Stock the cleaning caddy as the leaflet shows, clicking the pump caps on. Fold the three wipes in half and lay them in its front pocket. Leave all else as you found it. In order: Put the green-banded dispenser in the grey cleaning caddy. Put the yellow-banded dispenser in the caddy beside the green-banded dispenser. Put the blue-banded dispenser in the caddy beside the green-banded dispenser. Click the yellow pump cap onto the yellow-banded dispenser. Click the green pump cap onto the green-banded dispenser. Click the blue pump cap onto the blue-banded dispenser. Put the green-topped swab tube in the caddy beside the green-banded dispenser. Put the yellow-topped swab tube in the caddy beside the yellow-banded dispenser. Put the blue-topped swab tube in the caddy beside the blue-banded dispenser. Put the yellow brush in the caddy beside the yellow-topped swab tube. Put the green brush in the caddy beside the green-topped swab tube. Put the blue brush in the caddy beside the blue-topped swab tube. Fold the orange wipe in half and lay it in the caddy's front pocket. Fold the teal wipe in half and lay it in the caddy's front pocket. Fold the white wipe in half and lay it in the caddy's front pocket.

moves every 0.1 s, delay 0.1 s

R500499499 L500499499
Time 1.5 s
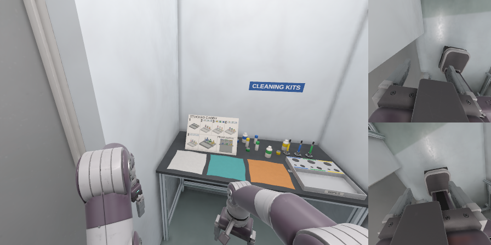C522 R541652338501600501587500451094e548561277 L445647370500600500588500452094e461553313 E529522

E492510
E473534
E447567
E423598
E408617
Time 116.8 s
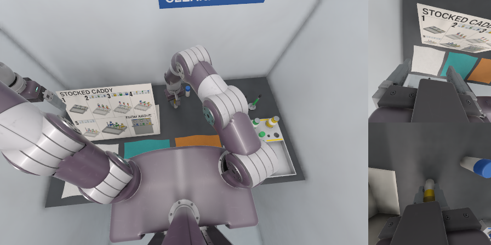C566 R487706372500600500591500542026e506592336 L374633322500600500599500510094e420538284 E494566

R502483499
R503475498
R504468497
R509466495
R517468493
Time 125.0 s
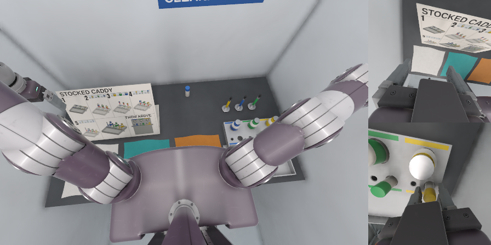C566 R625703321500600500591500542044e603581308 L373633322500600500599500510094e419539285 E494566

R499483499
R499473500
R499466499
R499459499
R496457501
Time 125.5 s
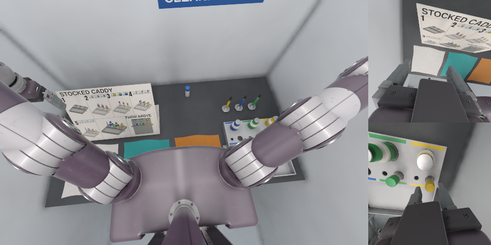C566 R624690321501600500591499542044e599572305 L373633322500600500599500510094e419539285 E494566

R486466507
R475478513
R466487518
R460493521
R458495522
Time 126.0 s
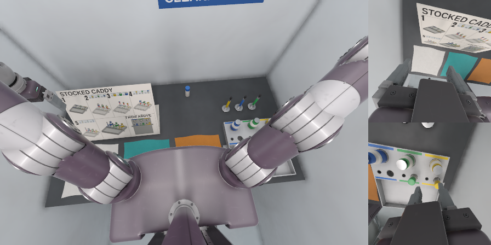C566 R615677327501600500591499542044e588558306 L373633322500600500599500510094e419539285 E494566

R458495522
R458494522500500501500
R458495522
R459497523500501501500
R459499524500503501500
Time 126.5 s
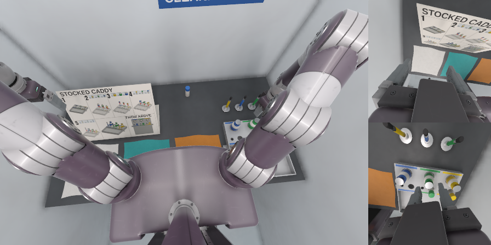C566 R590674341501600500591499542044e574555314 L373633322500600500599500510094e419539285 E494566

R459500525500504501500
R460501525501504501500
R460501525501504501500
R460501525500504501500
R460502525500504501500
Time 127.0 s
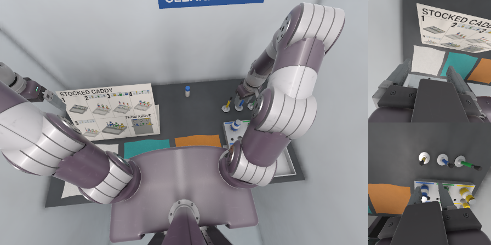C566 R568675355501600499594499535044e560556322 L373633322500600500599500510094e419539284 E494566

R460502525501504501500
R460501525501504501500
R460501526501504501500
R460502526500504501500
R460502525500504501500
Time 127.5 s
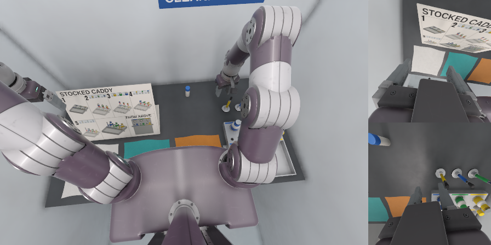C566 R547676370501600499596499528044e546560329 L373633322500600500599500510094e419539284 E494566

R460503525501504501500
R460505524501504501500
R460508522501503501500
R460511521501502501500
R460513521500502501500
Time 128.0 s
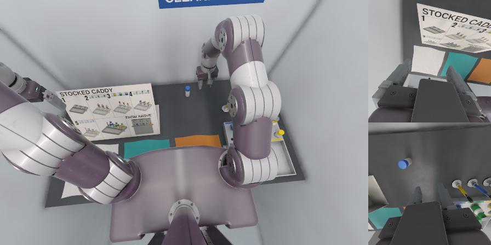C566 R525679383501600500598499521044e533569335 L373633322500600500599500510094e419538284 E494566

R461514520500503501500
R465516517
R472516513501501501500
R481515508501501501500
R488514504
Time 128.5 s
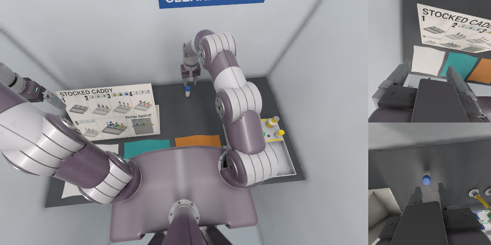C566 R507687392501600499598500518044e522584341 L374633322500600500599500510094e420538284 E494566

R495509502
hold
hold
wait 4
R502499499
hold
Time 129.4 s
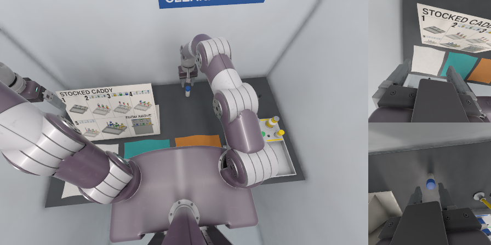C566 R505690394500600500598500517044e520589342 L374633322500600500599500510094e419538284 E494566

hold
hold
R501503498
R501507498
R502511498
